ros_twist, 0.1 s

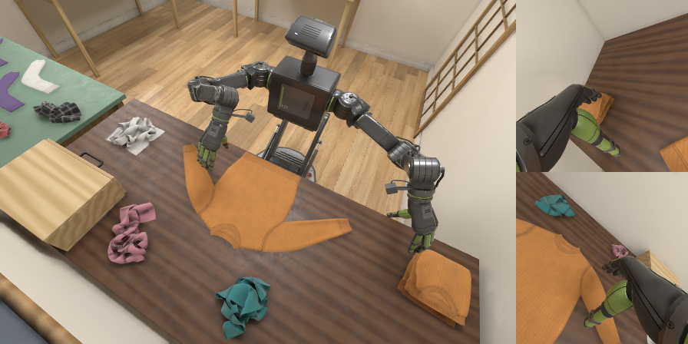R 553 -123 196, 0 0 -100, 100 0 0, 96, tips 15 -12 123, 21 106 124, 4 106 125, -13 107 122, -28 104 102. L 520 542 202, 0 0 -100, -71 -70 0, 96, tips 15 12 123, 21 -106 124, 4 -106 125, -13 -107 122, -28 -104 102. Base. Camera 969 229 886, -51 -23 -83, -47 88 5

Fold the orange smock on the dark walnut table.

right_twist: {linear: {x: 0.000, y: 0.000, z: 0.000}, angular: {x: 0.00, y: 0.00, z: 0.00}}
right_gripper: {position: 0.096}
right_thumb: {thumb_x: 0.000, thumb_y: 0.000, thumb_z: 0.000}
right_index: {index_x: 0.000, index_y: 0.000, index_z: 0.000}
right_middle: {middle_x: 0.000, middle_y: 0.000, middle_z: 0.000}
right_ring: {ring_x: 0.000, ring_y: 0.000, ring_z: 0.000}
right_little: {little_x: 0.000, little_y: 0.000, little_z: 0.000}
left_twist: {linear: {x: 0.000, y: 0.000, z: 0.000}, angular: {x: 0.00, y: 0.00, z: 0.00}}
left_gripper: {position: 0.096}
left_thumb: {thumb_x: 0.000, thumb_y: 0.000, thumb_z: 0.000}
left_index: {index_x: 0.000, index_y: 0.000, index_z: 0.000}
left_middle: {middle_x: 0.000, middle_y: 0.000, middle_z: 0.000}
left_ring: {ring_x: 0.000, ring_y: 0.000, ring_z: 0.000}
left_little: {little_x: 0.000, little_y: 0.000, little_z: 0.000}
cmd_vel: {linear: {x: 0.043, y: 0.074}, angular: {z: -0.03}}
